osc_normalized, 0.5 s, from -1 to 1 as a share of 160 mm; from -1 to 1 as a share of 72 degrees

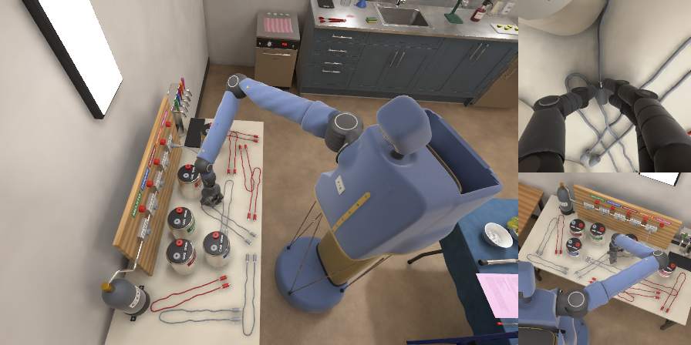R 618 -439 27, 1 1 -100, -98 -22 -1, 14, tips 0 -25 177, 15 5 179, -15 18 178. Base. Camera 657 349 1460, -21 -53 -82, -95 29 6

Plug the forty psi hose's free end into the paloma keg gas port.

[-0.003, 0.001, 0.242, 0.000, 0.000, 0.000, 1.00, 0.000, 0.072, -0.018, 0.000, -0.043, -0.021, 0.000, -0.060, -0.014, 0.000, 0.000, 0.000]
